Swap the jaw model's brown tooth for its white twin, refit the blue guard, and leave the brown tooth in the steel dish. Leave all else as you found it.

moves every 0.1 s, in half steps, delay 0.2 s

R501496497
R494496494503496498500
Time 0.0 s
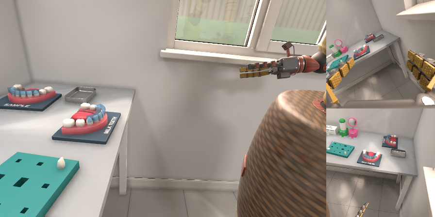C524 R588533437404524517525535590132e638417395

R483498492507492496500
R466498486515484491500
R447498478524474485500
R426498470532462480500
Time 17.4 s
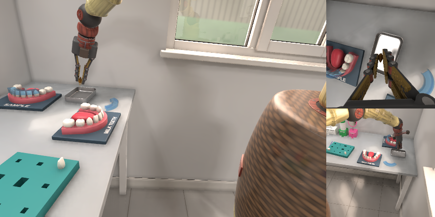C524 R412562455470593521592523532012e512454383

R502498496
hold
hold
hold
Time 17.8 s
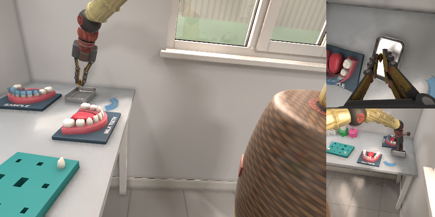C524 R411565457468592523592524532012e512458384

hold
R502494496
R503494493
hold
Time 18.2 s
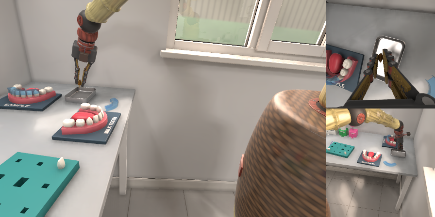C524 R411566457468592523592524532012e511459384

hold
hold
R505504497
R508512493
R510526489
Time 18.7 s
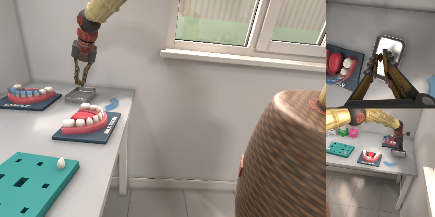C524 R411565456468592523592524532012e511458384

R509532488
R509532488
R506522491501500502514
R504512495
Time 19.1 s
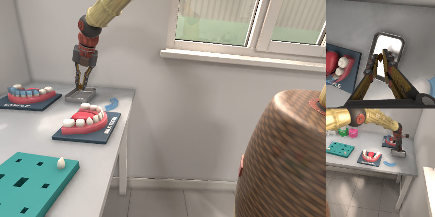C524 R412571455469592522592524532012e511460384

R503506498
hold
R503498498
hold
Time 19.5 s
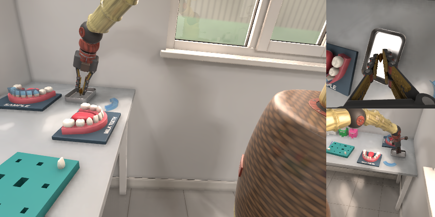C524 R412575454468592523592524532012e511462384

hold
hold
hold
hold
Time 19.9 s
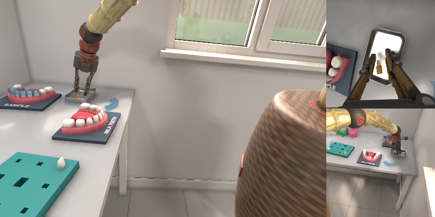C524 R412575454468592523592524532026e511462384

R507482496
R513468490
R520448471499502498500
R527442448496504498500
